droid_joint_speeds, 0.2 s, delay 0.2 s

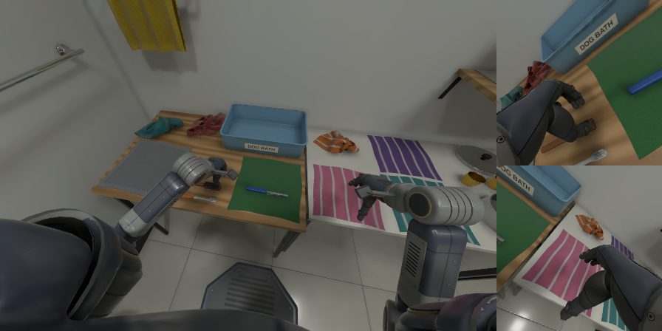R joints 74 29 -58 129 30 -101 9, 400 -281 143, 0 0 -100, 100 -2 0, 96, tips 15 -12 123, 21 106 124, 4 106 125, -13 107 122, -28 104 102. L joints 68 37 -89 118 19 -83 36, 446 187 67, 0 0 -100, -100 1 0, 36, tips 15 -21 125, 24 -73 125, 7 -72 125, -10 -40 66, -22 -39 60. Torso joints 504. Base. Head 10 52. Camera 106 13 618, 61 11 -79, 17 -98 0

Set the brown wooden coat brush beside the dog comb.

[0.00, 0.00, 0.00, 0.00, 0.00, 0.00, 0.00, 0.00, 0.000, 0.000, 0.000, 0.000, 0.000, 0.000, 0.000, 0.000, 0.000, 0.000, 0.000, 0.000, 0.000, 0.000, 0.000, 0.64, 0.15, -0.04, -0.13, 0.47, 0.33, -0.62, 0.61, 0.003, 0.007, 0.000, 0.000, 0.000, 0.000, 0.000, 0.000, 0.000, 0.000, 0.000, 0.000, 0.000, 0.000, 0.000, -0.001, 0.000, 0.000, 0.00, 0.00, 0.00]
